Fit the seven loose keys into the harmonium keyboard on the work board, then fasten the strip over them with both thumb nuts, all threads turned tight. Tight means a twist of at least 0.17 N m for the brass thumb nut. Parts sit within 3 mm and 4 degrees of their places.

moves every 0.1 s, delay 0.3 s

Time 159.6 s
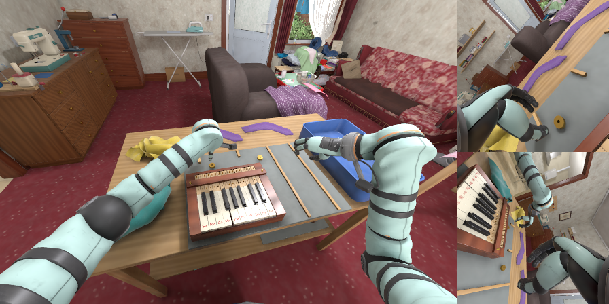C543 R561584338500586550412476540031t511514604i517558605m503558605e597611273 L488616367498600504520504402035t513485604i520437605m506437605e444582285 E488533

L499504498
hold
hold
hold
hold
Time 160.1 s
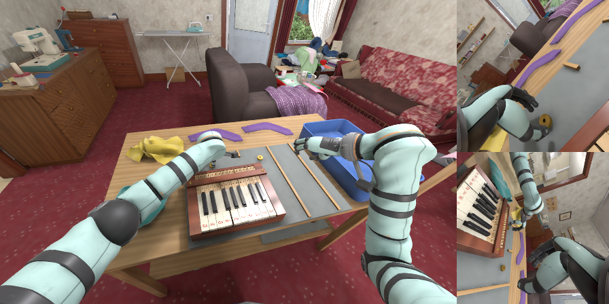C543 R561584338500586550412476540031t511514604i517558605m503558605e597611273 L489625368499600504521504402035t513485604i520437605m506437605e448584284 E488533

hold
R498498498 L499497498
R497498498 L499496497
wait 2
L499500499
L498507499
L498513499
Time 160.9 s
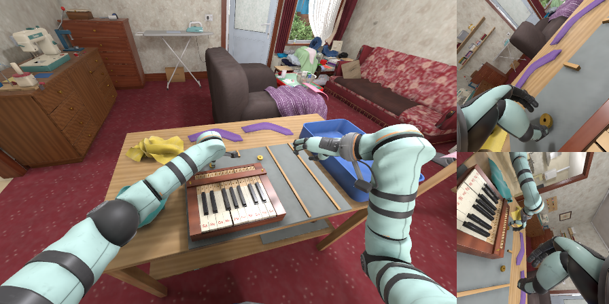C543 R561584338500586550412476540031t511514604i517558605m503558605e597611273 L489624368499600504521504402035t513485604i520437605m506437605e448584284 E488533

L498514499
L499510499
L499505499
hold
L499498498
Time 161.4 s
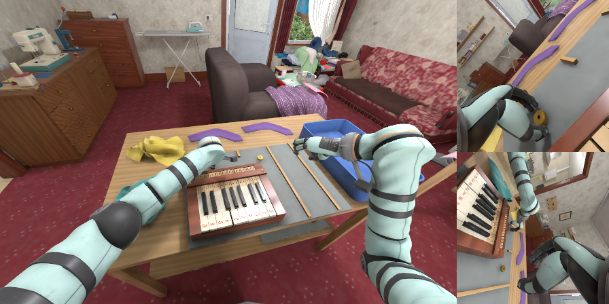C543 R561584338500586550412476540031t511514604i517558605m503558605e597611273 L489630368499600504521504402035t513485604i520437605m506437605e448585284 E488533

hold
Lt501493500i498506500m498506500
Lt501489500i498508500m498509500
Lt502483499
Lt501489500i499504500
Lt501491499i499504500
Lt501494498i499507499m500502499
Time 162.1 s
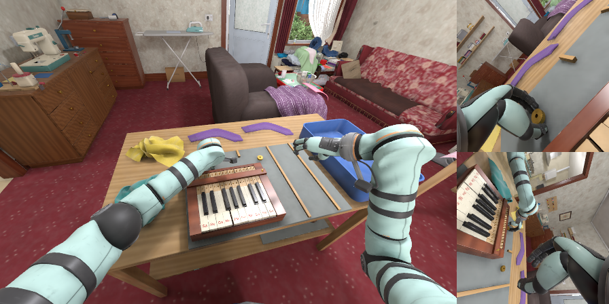C543 R561584338500586550412476540031t511514604i517558605m503558605e597611273 L489631368499600504521504402026t513480604i519442605m504441605e449586283 E488533

Lt500495498i499510498m500503499
Lt500498498i499513497m500504499
Lt499499498i499515496m500504499
Lt499499497i500514495
hold
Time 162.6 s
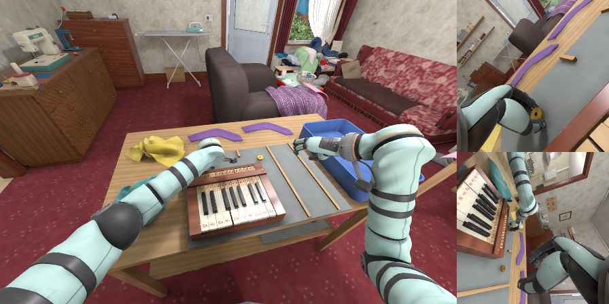C543 R561584338500586550412476540031t511514604i517558605m503558605e597611273 L489631368499600504521504402018t514475605i518443606m503445605e449585283 E488533

hold
hold
L499485499
L499470498e494491505
L498457496e491487507
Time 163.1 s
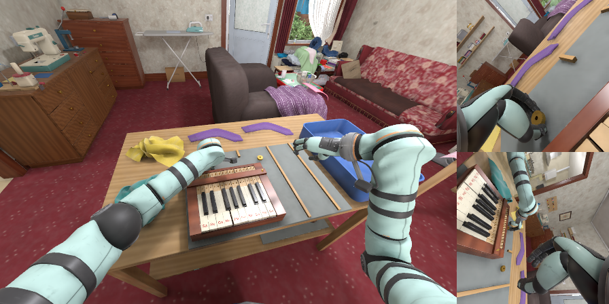C543 R561584338500586550412476540031t511514604i517558605m503558605e597611273 L489631368499600504521504402020t512482603i518451604m503449604e449586283 E488533

L497449492500501500500
L491455479500503500500
L483467465499505500500e467510493
L477481455498507500500e460517487
L476493450498508500500e462522481
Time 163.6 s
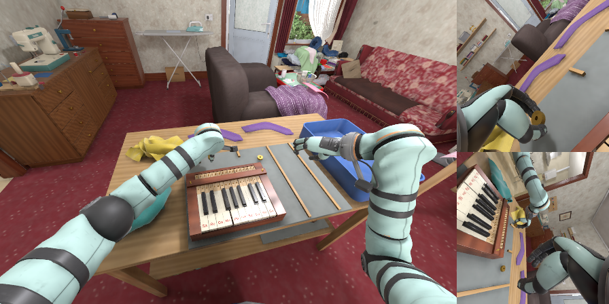C543 R561583338500586550412476540031t511514604i517558605m503558605e597610273 L488614367499600505521505402020t512482603i518451604m503449604e444581285 E488533

L477500451498507499500e466523478
L480504457498506499500
L486509470498504500500
L492510482498503501500
L496508491
